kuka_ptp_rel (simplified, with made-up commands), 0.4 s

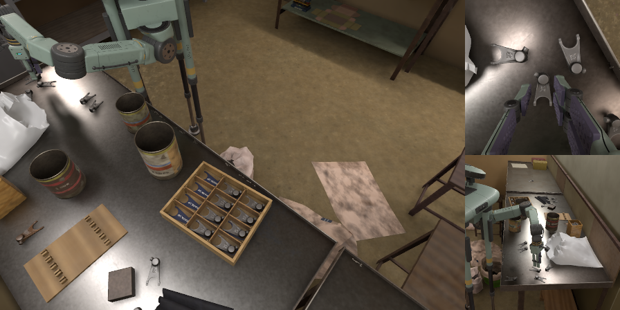R joints 59 108 85 92 79 90 -55, 65 -541 77, -2 -15 -99, -99 13 0, 33. Torso joints 608. Base. Camera 1289 -87 840, -53 20 -82, 37 93 -1

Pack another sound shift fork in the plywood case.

PTP_REL {A1 0.22, A2 -0.29, A3 0.33, A4 0.06, A5 0.30, A6 -0.34, A7 0.05}
